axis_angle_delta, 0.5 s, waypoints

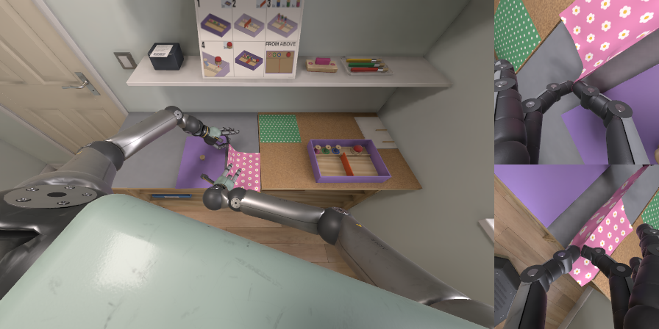R 412 225 111, 61 16 -78, 79 -26 56, 0, tips 0 -4 144, 23 78 145, 0 9 147, -23 78 145. L 625 313 111, 38 -49 -79, -79 26 -55, 0, tips 0 4 144, 23 -83 143, 0 -9 146, -23 -81 144. Base. Head 19 57. Camera 120 28 799, 51 17 -84, 32 -95 0

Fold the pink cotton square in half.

right position: 2.0 -5.6 -2.1; rotation: 0.46 0.89 0.00 2.9; thumb: 0.0 1.0 -0.5; index: 0.0 0.0 0.0; middle: 0.0 -1.9 -0.9; ring: 0.0 0.0 0.0
left position: 1.9 -5.6 -2.1; rotation: 0.37 0.93 0.06 2.8; gripper: 0.0; thumb: 0.0 -0.8 -0.5; index: 0.0 -0.5 -0.4; middle: 0.0 1.6 -0.7; ring: 0.0 0.0 0.0
base: 0.0 0.0 0.0
